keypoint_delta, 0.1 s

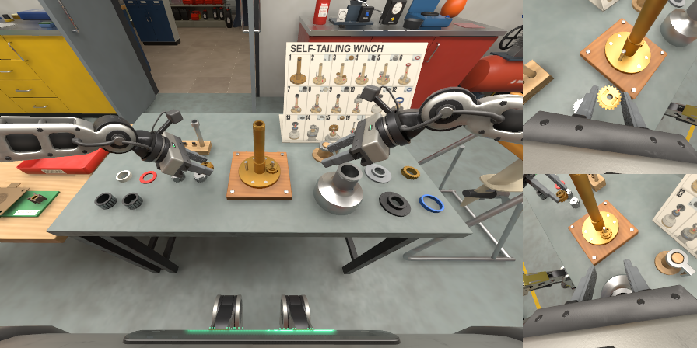R 174 306 319, -58 76 29, 44 0 90, 49. L -161 366 339, 56 76 32, 49 0 -87, 41. Base. Head 0 50. Camera 466, 0 77 64, 100 0 0

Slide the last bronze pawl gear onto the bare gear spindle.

R518487495499499496497500497 L546489521480500535520500465 B500500500
